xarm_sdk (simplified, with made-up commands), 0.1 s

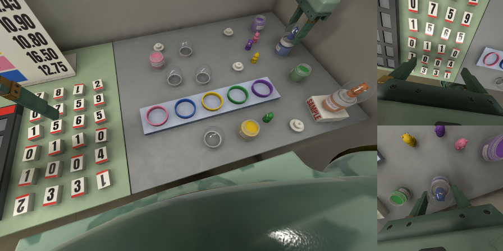R 560 -511 873, 1 0 -100, 98 -21 1, 57. L 388 254 963, 1 0 -100, 1 -100 0, 110. Base. Camera 195 -17 1192, 38 -11 -92, -29 -96 0
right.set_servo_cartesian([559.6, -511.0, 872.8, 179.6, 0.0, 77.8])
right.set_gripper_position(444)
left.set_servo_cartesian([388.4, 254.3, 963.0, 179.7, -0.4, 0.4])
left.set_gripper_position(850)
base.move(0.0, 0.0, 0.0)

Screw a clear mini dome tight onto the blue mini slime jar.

right.set_servo_cartesian([559.7, -510.9, 865.7, 179.9, 0.0, 64.4])
right.set_gripper_position(374)
left.set_servo_cartesian([388.6, 254.2, 962.9, 179.8, -0.4, 0.4])
base.move(0.0, 0.1, 0.0)
